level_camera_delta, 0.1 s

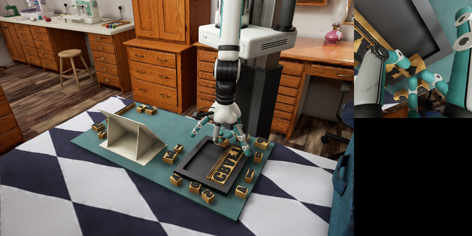R 140 508 687, 0 100 -1, 55 0 84, 28, tips 0 -21 133, 100 -33 139, 13 17 133, -13 18 133, -100 -33 140. Base. Camera 567, -2 52 86, 100 4 0

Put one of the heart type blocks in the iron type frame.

R499516500499500499496t500502498i500500500m500498499r500498499l500500500
